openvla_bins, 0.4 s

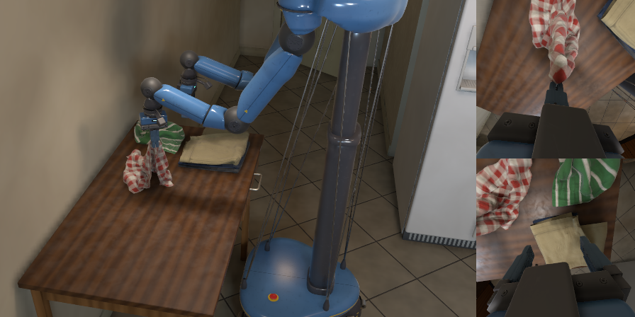R -211 -208 2180, -8 83 55, 17 -53 83, 94. L -309 -57 1925, -3 85 53, 96 -13 25, 2. Base. Camera 2041, 3 -84 -54

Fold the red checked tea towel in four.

128 128 128 128 128 128 255 128 128 128 128 128 128 2 115 184 128
